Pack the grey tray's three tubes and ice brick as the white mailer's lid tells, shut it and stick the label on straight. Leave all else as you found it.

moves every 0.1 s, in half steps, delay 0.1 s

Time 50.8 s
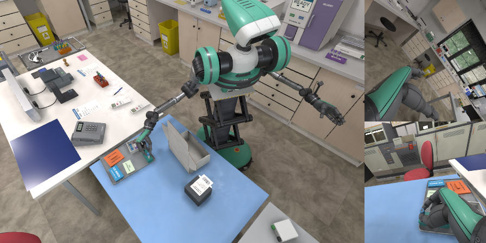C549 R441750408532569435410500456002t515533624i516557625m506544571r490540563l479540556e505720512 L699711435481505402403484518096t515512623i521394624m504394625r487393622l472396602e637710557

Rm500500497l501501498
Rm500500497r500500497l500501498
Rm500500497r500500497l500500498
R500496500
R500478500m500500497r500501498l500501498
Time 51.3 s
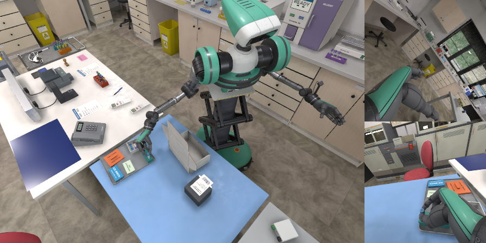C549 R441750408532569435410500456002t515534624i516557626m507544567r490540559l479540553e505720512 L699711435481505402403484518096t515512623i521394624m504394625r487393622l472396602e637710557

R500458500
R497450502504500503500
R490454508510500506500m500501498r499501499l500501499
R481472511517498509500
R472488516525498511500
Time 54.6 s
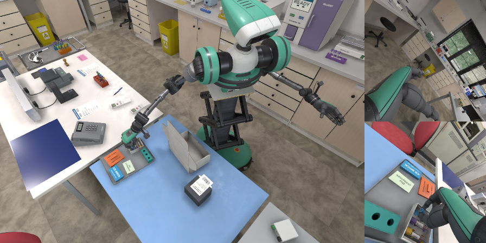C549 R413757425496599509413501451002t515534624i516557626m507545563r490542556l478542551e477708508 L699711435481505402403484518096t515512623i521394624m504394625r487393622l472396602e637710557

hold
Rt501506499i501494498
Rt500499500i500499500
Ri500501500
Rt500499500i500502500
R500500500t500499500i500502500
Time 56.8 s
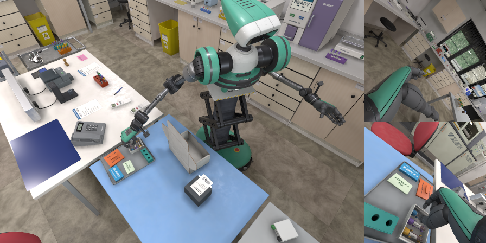C549 R413753425496600509413501451007t515531624i515563626m506543574r490540566l479539560e476707508 L699711435481505402403484518096t515512623i521394624m504394625r487393622l472396602e637710557

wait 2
Rt500499500i500502500
Rt499490502i499512502
Rt499474502i499527501
Rt500466500i499536498
Rt501467497i501530496
hold
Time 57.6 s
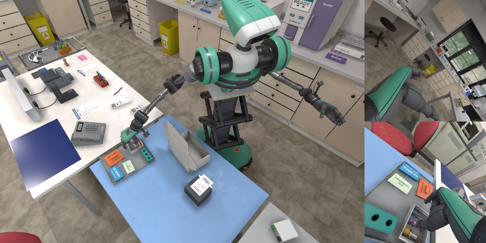C549 R413753425496600509413501451051t515503626i514595626m506543574r490540566l479539560e476707508 L699711435481505402403484518096t515512623i521394624m504394625r487393622l472396602e637710557

hold
hold
hold
R500502479494500497500t500508501i500491501
R499506457486498492500t500514501i500485501
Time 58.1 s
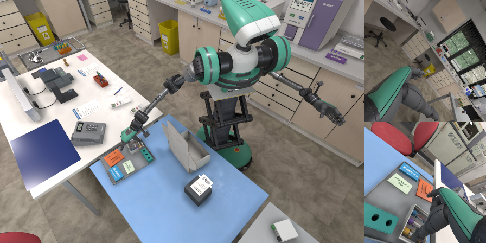C549 R413753424497600508413501451068t515490624i515603624m506543574r490540566l479539560e476707508 L699711435481505402403484519096t515512623i521394624m504394625r487393622l472396602e637710557

R497510433479498487500t500514499i500484497
R496514420475498484500t500511494i500487489
R496514411471498484500t500511487i501488483
R496514415472498486500t500511484i500495490
R498510426474498487500t499505491i500497493
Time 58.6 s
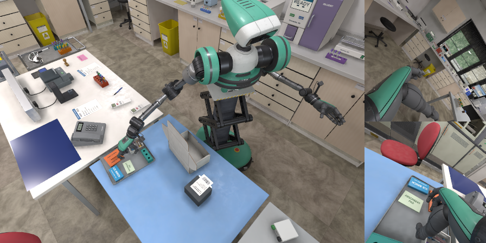C549 R413756404509599487414501449034t516512613i516579610m506543574r490540566l479539560e474711495 L699711435481505402403484519096t515512623i521394624m504394625r487393622l472396602e637710557

R497508442480498488500t499502497i499500500
R499504466t500503500i500496499m500500499l500500499
R500502488t500502498i500499499m500501500l500501500
R499498498498500501500t500502500i500498499
Rt500505499i501495497m500500498r500500498l500501498
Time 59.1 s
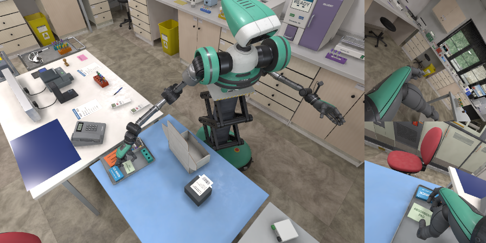C549 R413758395515597479415501448029t515516608i516577608m506544574r490540566l479539559e474711489 L699711435481505402403484519096t515512623i521394624m504394625r487393622l472396602e637710557

Rt501500500i500500499m500500501r500500501l500499500
Rt501499498i500502500r500500501l500499500
hold
hold
Re494494506
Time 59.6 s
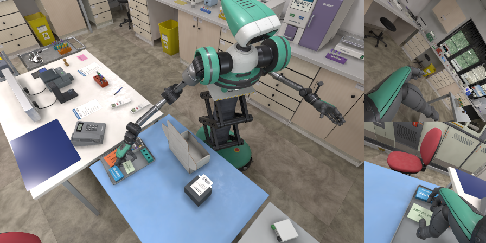C549 R413757395515596478415501448030t516516607i516578608m506544575r490540566l478539559e474711490 L699711435481505402403484518096t515512623i521394624m504394625r487393622l472396602e637710557

Re477478515
R502500499e461460524
Re453448526
Re453442522
R503500501e454438516
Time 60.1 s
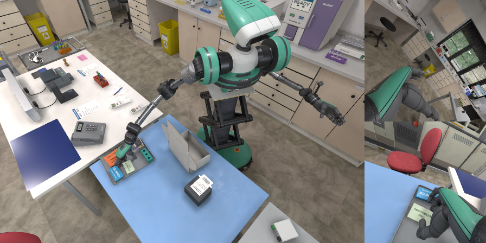C549 R413758395514597478415501448030t516516607i516578608m506544575r490540566l478539559e465702494 L699711435481505402403484519096t515512623i521394624m504394625r487393622l472396602e637710557

R503502501e457438510
Re469454506
hold
hold
hold
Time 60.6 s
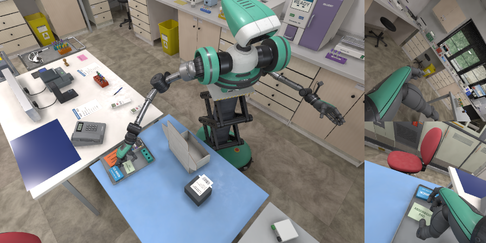C549 R413758395514596478415501448030t516516607i516578608m506544575r490540566l478539559e459693496 L699711435481505402403484519096t515512623i521394624m504394625r487393622l472396602e637710557

hold
R499522498
R497544499499502498500
R497550499
R497538499
R500520500
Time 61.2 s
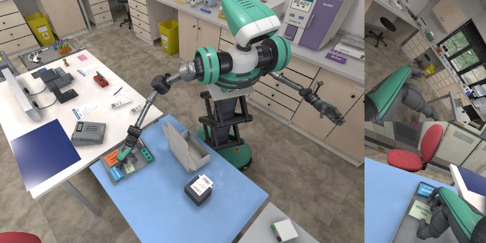C549 R413765395515596477414501449030t516516607i516578608m506544575r490540566l478539559e460696493 L699711435481505402403484518096t515512623i521394624m504394625r487393622l472396602e637710557

R500506500
hold
hold
R500500500
hold
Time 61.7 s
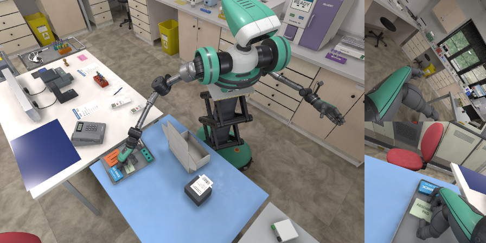C549 R413767395515596477414501449030t516516607i516578608m506544575r490540566l478539559e461696493 L699711435481505402403484518096t515512623i521394624m504394625r487393622l472396602e637710557

R500502500
hold
hold
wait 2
R500502500
hold
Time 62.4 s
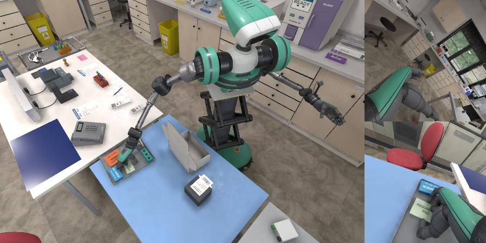C549 R413767395515596477414501449030t516516607i516578608m506544575r490540566l478539559e461696493 L699711435481505402403484518096t515512623i521394624m504394625r487393622l472396602e637710557

hold
hold
hold
R500502500
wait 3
Rt500505500i500495500
hold
Ri501495500
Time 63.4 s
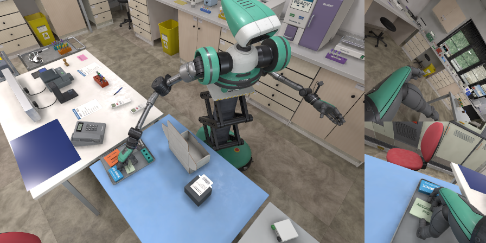C549 R413768395515596477414501449027t516518607i516575608m506544575r490540566l478539559e461697493 L699711435481505402403484518096t515512623i521394624m504394625r487393622l472396602e637710557

Rt500501499i500498499m500500499r500500499
Rt500503499i500497499m500500497r500500497l501501498
hold
Rt500504499i500496499m500500497r500500497l501500497
Rm500500497r500500497l500500498
Rt500503499i500497499m500500497r500500497l500500498
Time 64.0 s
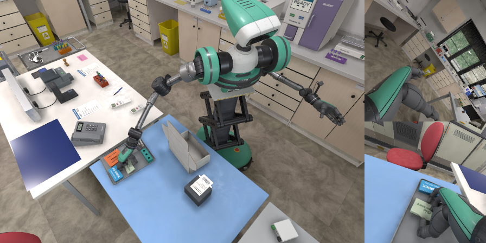C549 R413768395515596477414501449024t516520606i517573607m506544571r490540563l479539557e461697493 L699711435481505402403484518096t515512623i521394624m504394625r487393622l472396602e637710557

Rm500500497l500501498
Rm500500497r500501498
R500498500t501502500i500498500l500501499
R500486500t501502500
R500474500i500498500r499501499l500500499
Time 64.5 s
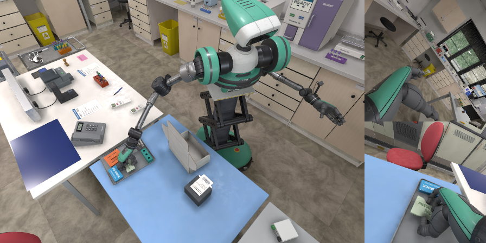C549 R413768395515596477414501449020t516522606i517570607m506544567r490541560l479541554e461696493 L699711435481505402403484518096t515512623i521394624m504394625r487393622l472396602e637710557

R500466500t500502500i500498500
R501466502499502498500m500500501r500501500l500500501
R503470510499512498500m500500502r500500502
R502478520500524500500m500500503l501499502e509506520
R504486528500534500500r500499503l501499502
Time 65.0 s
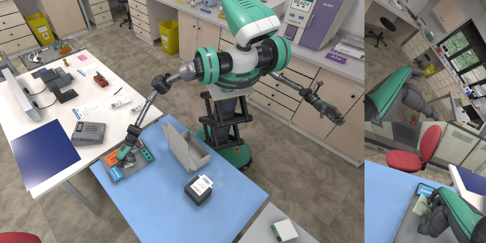C549 R413760396514596476412502453017t517524606i517569607m506544568r490541560l478541555e461696497 L699711435481505402403484518096t515512623i521394624m504394625r487393622l472396602e637710557

R503492530500538500500m500500502l501499502
R504496532500540500500m500500502l500500502
R504496532500540500500m500500502r500500502
R506498531502542499500l500500501
R506498531502542499500m500500501
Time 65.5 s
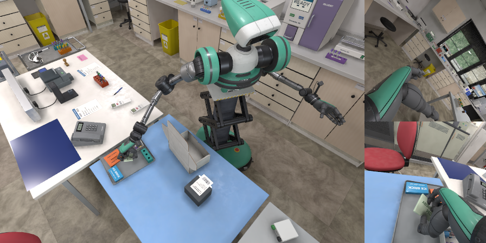C549 R414758404505596473401501485017t517525606i517568607m506544571r490541564l478540557e467702500 L699711435481505402403484518096t515512623i521394624m504394625r487393622l472396602e637710557

R506498531501540502500m500500501e516516500
R504496532501540502500i500500501
R504496532500540500500l500500501
R504498532502540499500m500500501r500500501
R506498531502540499500
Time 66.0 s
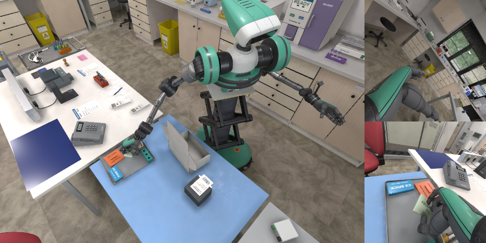C549 R415758412495596473402501520017t517525606i517569608m506544572r490541564l478539558e472707500 L699711435481505402403484518096t515512623i521394624m504394625r487393622l472396602e637710557

R506496531502540499500
R506496531500540500500e509514488
R503496530500542500500e508512486
R503496530500542500500e509512483
R503496530502540499500
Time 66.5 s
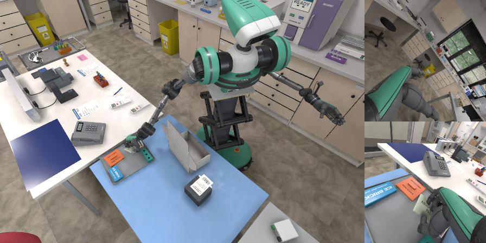C549 R416757420486596477415501553017t517525606i517569608m506544573r490541565l478539559e475711497 L699711435481505402403484518096t515512623i521394624m504394625r487393622l472396602e637710557

R504498532502540499500
R504498532500540500500
R504498532500542500500
R505498529501540502500
R504504523502534499500
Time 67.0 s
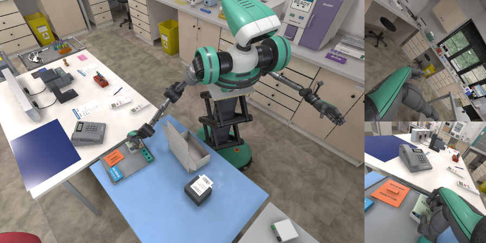C549 R416756428479596483439501579017t517525606i517569608m506544573r490541565l478539559e478714492 L699711435481505402403484518096t515512623i521394624m504394625r487393622l472396602e637710557

R504510519502526499500
R501508511
Re496498500
R500500500500500500500
hold
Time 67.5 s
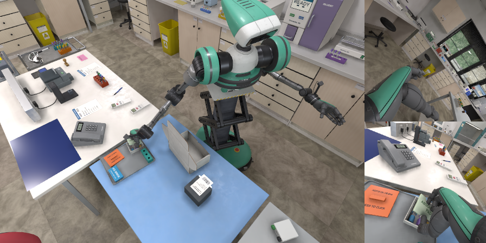C549 R417757431477596487451500587017t517525606i517569608m506544573r490541565l478539559e479715491 L699711435481505402403484519096t515512623i521394624m504394625r487393622l472396602e637710557

R500500500
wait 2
R498508501
R498518501
R498524501
R500522500500498500500
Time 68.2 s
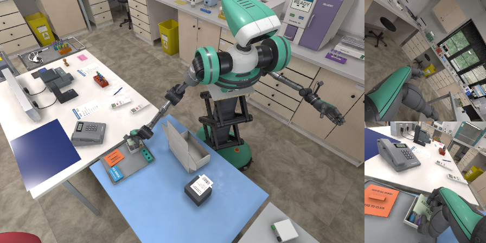C549 R417760432477596487451500587017t517525606i517569608m506544573r490541565l478539559e479715491 L699711435481505402403484518096t515512623i521394624m504394625r487393622l472396602e637710557

R501516502
R504512503
hold
R503502501
hold
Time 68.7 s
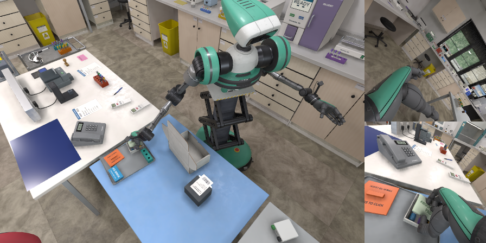C549 R417763432477596487451500587017t517525606i517569608m506544573r490541565l478539559e480716491 L699711435481505402403484518096t515512623i521394624m504394625r487393622l472396602e637710557

hold
Rt500499501l501500500
R500500500t499496501i499504500m500500501
Rt498493502i499508500r500500501l501500501
Rt497493501i499509500
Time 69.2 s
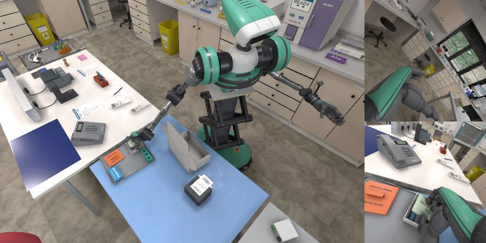C549 R417763432477596487451500587020t517523606i517571608m506544574r490541565l479539559e480716491 L699711435481505402403484519096t515512623i521394624m504394625r487393622l472396602e637710557

Rt497492501l500500501
Ri500504499
Rt498494500
R502496499t500495500i499502500
R502478499
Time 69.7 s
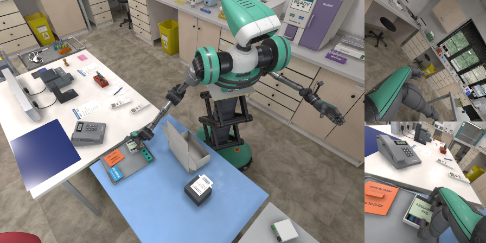C549 R417762432477596487451500587030t515516607i516579607m506544574r490541566l479539560e480716491 L699711435481505402403484519096t515512623i521394624m504394625r487393622l472396602e637710557

R499462498500500500500t501497499
R497452499t501501499i500499500
R500460500t501502499e488490502
R501476502
hold
